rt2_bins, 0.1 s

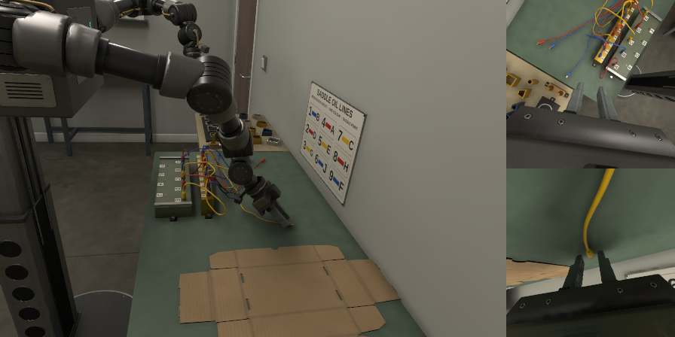R 684 -187 922, 66 -24 -71, 33 94 -1, 26. L 440 327 1186, 14 -38 -91, -94 -34 0, 25. Base. Camera 381 -971 1496, 21 87 -44, 98 -19 9

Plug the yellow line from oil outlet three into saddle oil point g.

0 128 128 127 128 128 128 194 128 128 128 128 128 128 196 128 128 128
